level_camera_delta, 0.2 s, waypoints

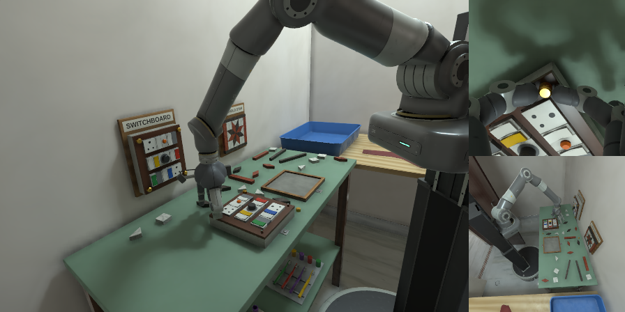R -95 425 677, 1 100 -7, -27 7 96, 14, tips 0 -22 158, 30 102 174, 0 16 159, -30 95 176. Base. Camera 1291, -2 33 94, 100 8 0

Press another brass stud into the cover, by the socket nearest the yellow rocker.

R500497500500500500512t500496500i500510494m500508500r500513493 B500500500
